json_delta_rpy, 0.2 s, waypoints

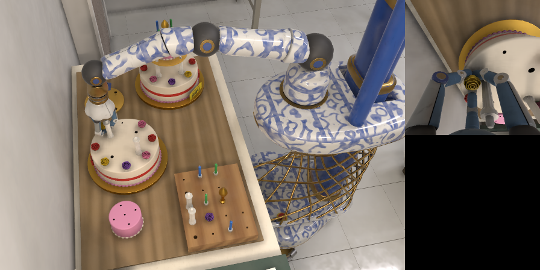R 730 -24 112, 9 1 -100, -66 75 -5, 0, tips 0 -10 143, 6 4 143, -6 3 143. Base. Camera 580 899 1217, -12 -60 -79, -98 19 0

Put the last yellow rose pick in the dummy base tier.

{"arm": {"position": {"x": -0.1, "y": -1.0, "z": -1.3}, "thumb": {"thumb_x": 0.0, "thumb_y": 1.0, "thumb_z": -0.5}, "index": {"index_x": -1.5, "index_y": -2.5, "index_z": -1.0}, "middle": {"middle_x": 1.5, "middle_y": -2.0, "middle_z": -1.0}}, "base": {"forward": 0.1, "left": 0.1, "turn_left": 0.0}}
